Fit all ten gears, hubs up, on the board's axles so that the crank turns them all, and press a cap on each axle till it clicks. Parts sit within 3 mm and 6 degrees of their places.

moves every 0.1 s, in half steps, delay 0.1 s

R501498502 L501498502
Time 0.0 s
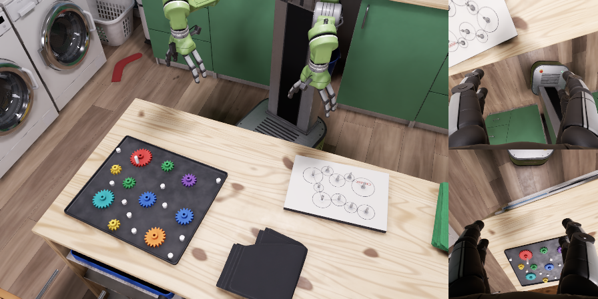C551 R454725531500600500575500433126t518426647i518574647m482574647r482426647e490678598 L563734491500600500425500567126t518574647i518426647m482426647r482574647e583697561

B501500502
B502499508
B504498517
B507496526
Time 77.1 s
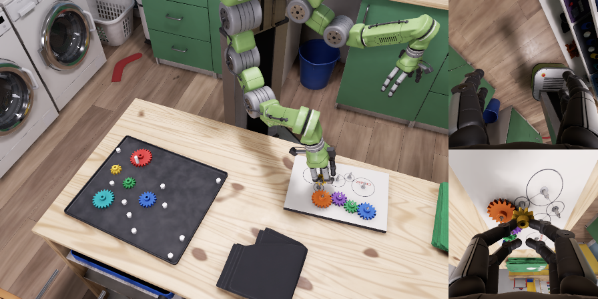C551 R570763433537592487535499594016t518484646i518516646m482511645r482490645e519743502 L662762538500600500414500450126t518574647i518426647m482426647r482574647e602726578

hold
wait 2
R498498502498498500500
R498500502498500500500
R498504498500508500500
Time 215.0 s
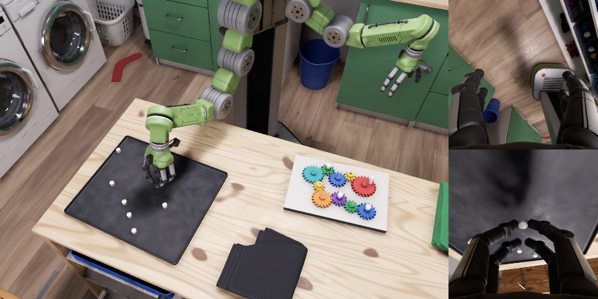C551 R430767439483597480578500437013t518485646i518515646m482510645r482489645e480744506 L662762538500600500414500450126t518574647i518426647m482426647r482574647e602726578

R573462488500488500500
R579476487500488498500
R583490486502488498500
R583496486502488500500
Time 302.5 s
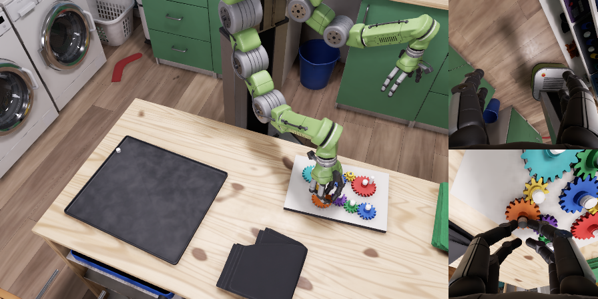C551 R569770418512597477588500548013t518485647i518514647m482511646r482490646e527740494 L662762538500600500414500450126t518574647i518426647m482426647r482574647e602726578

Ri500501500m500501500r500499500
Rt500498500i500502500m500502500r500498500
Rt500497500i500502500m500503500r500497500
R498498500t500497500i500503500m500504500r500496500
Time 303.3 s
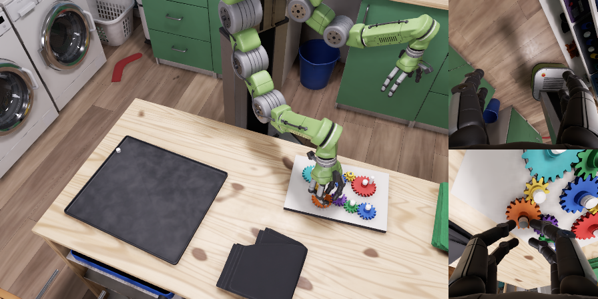C551 R568770418512597477588500548022t518481647i518519647m482517646r482483646e527740494 L662762538500600500414500450126t518574647i518426647m482426647r482574647e602726578

R498494502r500499500
R498486502
R496482501t501502499i500498499m500499500
R498484500t501506498i500491497m500493498r500507498
R498488502t500503500i500497500m500498500r500502500
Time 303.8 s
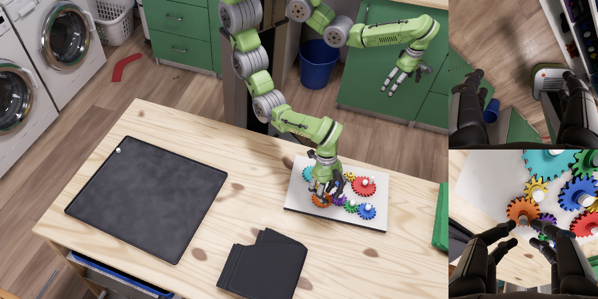C551 R568768418513597477588500548021t518481647i518519647m482518646r482482646e527740494 L662762538500600500414500450126t518574647i518426647m482426647r482574647e602726578

Rt500503501i500497501m500496501r500504501
Rt500503501i500498501r500503501
R498502500t500505500i500495500m500496500r500504500
R498508500t500505500i500495500m500494500r500505500
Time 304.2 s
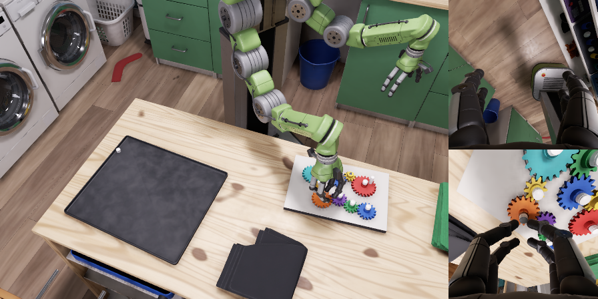C551 R568766418512597477588500548011t519486647i518514647m482514647r482486647e527739493 L662762538500600500414500450126t518574647i518426647m482426647r482574647e602726578

R498514502t500505500i500495500r500505500
R498516502t500505500i500499500m500495500r500505500
R498520502t500500499m500495500r500505500
R498522500t500505498i500492497m500493497r500506497
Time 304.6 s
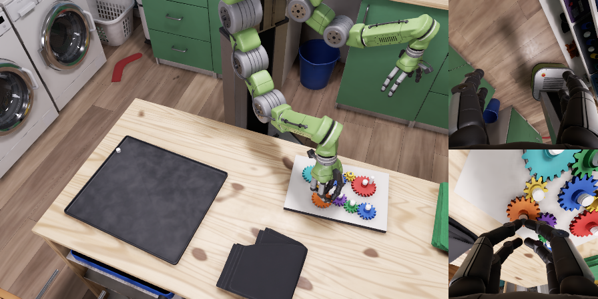C551 R568768418513597477588500548002t519492647i518510647m482508647r482492647e527740494 L662762538500600500414500450126t518574647i518426647m482426647r482574647e602726578

Rt500506497i500489496m500492496r500507496
R496518501i500490497
hold
hold
R496502501t500503499i500495498m500497498r500503498
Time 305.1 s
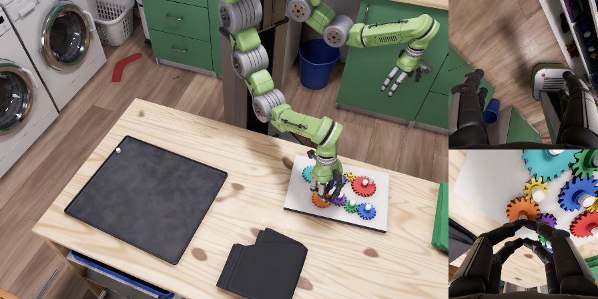C551 R568768418513597477588500548002t518492646i518510646m482505646r482493646e527740493 L662762538500600500414500450126t518574647i518426647m482426647r482574647e602726578

R496486501t500499500i500499500m500500501r500501500
R496472501i500501500m500501500r500499500
R488460504498504500500t500497500i500502500m500501500r500498500
R464458514500514500500t500494500i500506500m500508499r500494500
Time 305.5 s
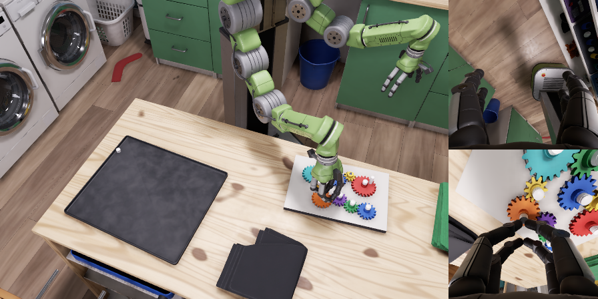C551 R568766418512597478588500548003t518492646i518510646m482507647r482492646e528739493 L662762538500600500414500450126t518574647i518426647m482426647r482574647e602726578

R437464525500524500500t500491500i500509500m500512500r500490500
R415476528500532500500i500507500
R404486530500538500500r500494501
R398494533502540500500i500501500
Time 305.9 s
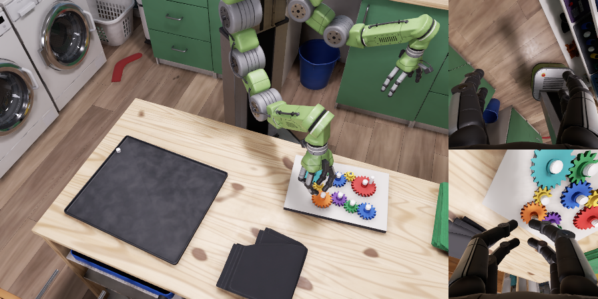C551 R557759421509596475594500535019t518483646i518518646m482517646r482484646e523740496 L662762538500600500414500450126t518574647i518426647m482426647r482574647e602726579

R396500533502540502500
R396502533502540502500t500499501r500499500
R396500535500540502500
R396500535500540502500
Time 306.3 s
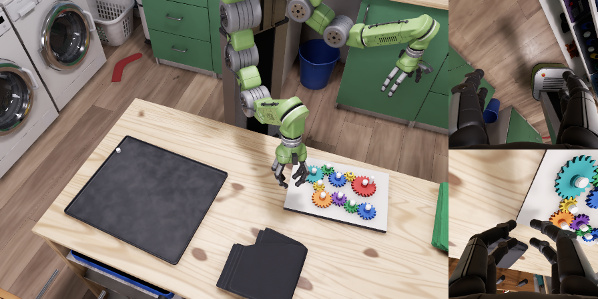C551 R536758428503597474600499507022t518481646i518519646m482519647r482481647e515742504 L662762538500600500414500450126t518574647i518426647m482426647r482574647e602726578

R396500533502540502500
R398500531502542502500
R398500531500542502500
R397502529500540502500
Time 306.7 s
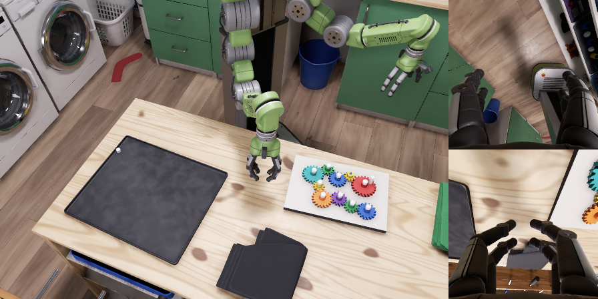C551 R515758435495597475598499479022t518481647i518519646m482519647r482481647e508742512 L662762538500600500414500450126t518574647i518426647m482426647r482574647e602726578

R395500527500540502500
R395500525502540502500
R395500525502540502500
R393500528500540502500
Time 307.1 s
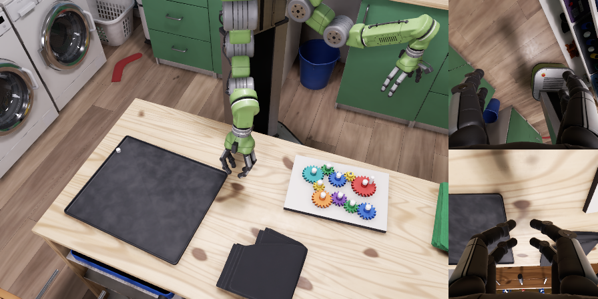C551 R494758440488597477588500453022t518481647i518519646m482519647r482481647e503742518 L662762538500600500414500450126t518574647i518426647m482426647r482574647e602726578

R393500530500540502500
R394500534500540502500
R395498538500540502500
R396498544500540502500
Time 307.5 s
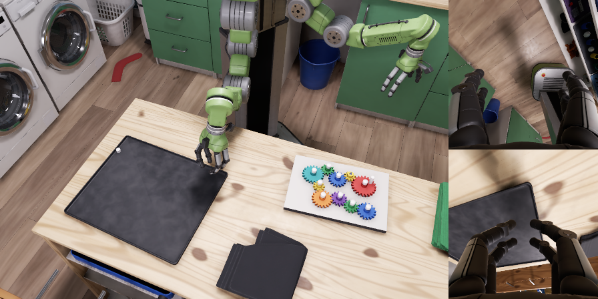C551 R472758446482597482571500430022t518481647i518519646m482519647r482481647e499741519 L662762538500600500414500450126t518574647i518426647m482426647r482574647e602726578

R399498549500540502500
R403500550500540502500
R407500550500540502500
R407498550500540500500
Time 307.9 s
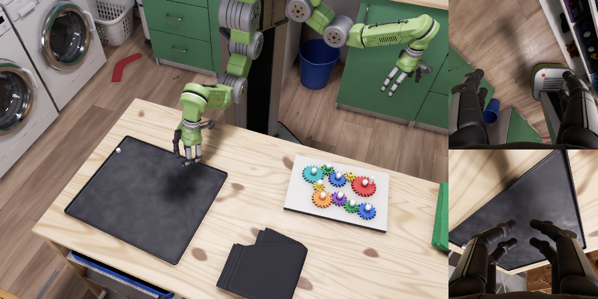C551 R451758456478597488549500413022t518481647i518519646m482519647r482481647e494741520 L662762538500600500414500450126t518574647i518426647m482426647r482574647e602726578

R407498550500540500500
R407498548500540502500
R408498544500540502500
R406498542500540502500
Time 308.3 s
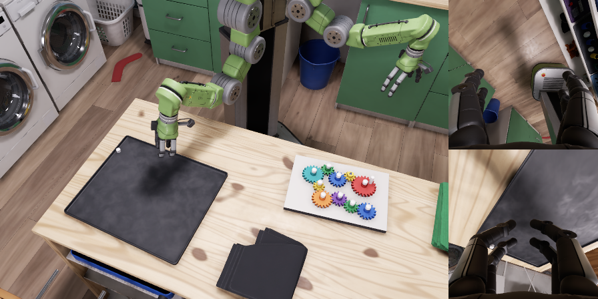C551 R432758466476597494522500403022t518481647i518519646m482519647r482481647e488740518 L662762538500600500414500450126t518574647i518426647m482426647r482574647e602726578

R406498542500538502500
R404498542500538502500
R405498540500540502500
R405502540500540502500
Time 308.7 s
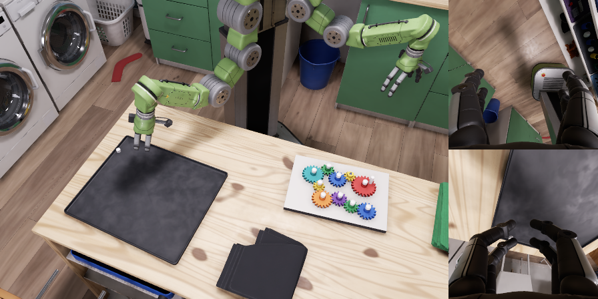C551 R412758474475597501495500400022t518481647i518519646m482519647r482481647e477739515 L662762538500600500414500450126t518574647i518426647m482426647r482574647e602726578

R407508540500538502500
R411520537500536502500
R420534533500534502500
R443546524500524502500
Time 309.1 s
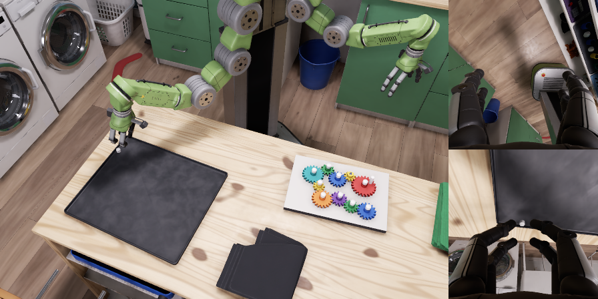C551 R393761482477597509467501405022t518481647i518519646m482519647r482481647e464737513 L662762538500600500414500450126t518574647i518426647m482426647r482574647e602726578

R466550516498514502500
R487540506499506504500
R496524503
R502510500
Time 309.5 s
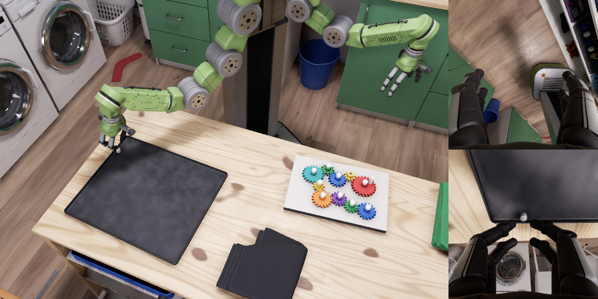C551 R384770486478597512455501411022t518481647i518519646m482519647r482481647e460740513 L662762538500600500414500450126t518574647i518426647m482426647r482574647e602726578

Re509474505
hold
Re507472503
Re507472503
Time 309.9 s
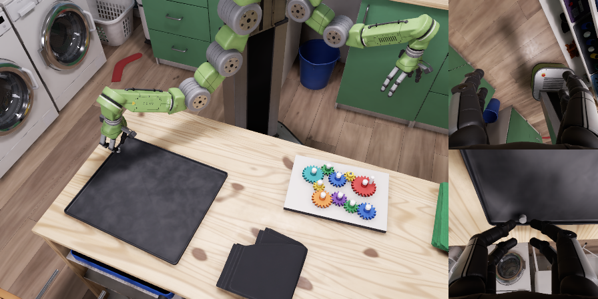C551 R384772486476596512456500410022t518481647i518519646m482519647r482481647e461740513 L662762538500600500414500450126t518574647i518426647m482426647r482574647e602726578

Re507472503
Re507472503
Re507472503
hold
hold
hold
R502498502
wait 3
R491514510
R480528513
R482534513
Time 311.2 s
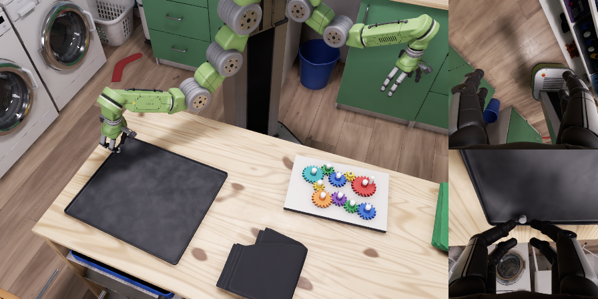C551 R383773486476596512456500410022t518481647i518519646m482519647r482481647e461741513 L662762538500600500414500450126t518574647i518426647m482426647r482574647e602726578

R491530508t500504500i500498500m500497500r500503500
R499522504t500506500i500496500m500495500r500505500
R500514502i500496500r500505500
R500508502i500496500m500496500r500504500
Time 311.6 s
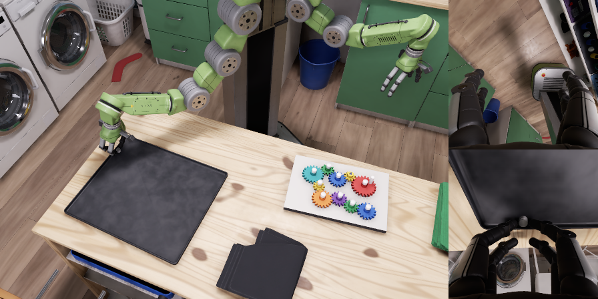C551 R381779488477597512456500410017t518484647i518517646m482517647r482483647e460742515 L662762538500600500414500450126t518574647i518426647m482426647r482574647e602726578

Rt500503499i500497499m500497499r500504499
hold
Rt500504499i500497499m500498499r500503499
hold
hold
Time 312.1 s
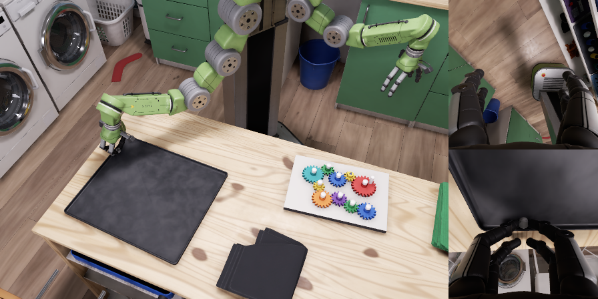C551 R381780488476596512456500410012t518487647i518515646m482512646r482489646e461742515 L662762538500600500414500450126t518574647i518426647m482426647r482574647e602726578

R502498502
R502496502
R500490502
R500482502
R502466502
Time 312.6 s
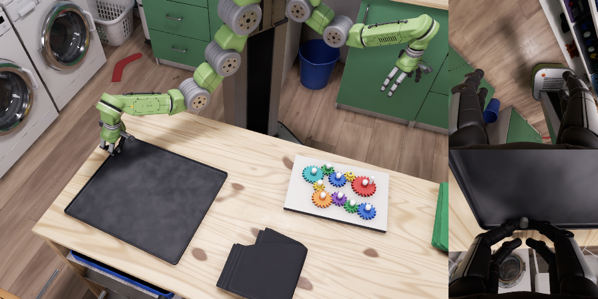C551 R381779488476596512456500410012t518487647i518516646m482512646r482490646e461742515 L662762538500600500414500450126t518574647i518426647m482426647r482574647e602726578

R504452501
R512434498500496500500
R523426494500492498500
R541432491500484498500
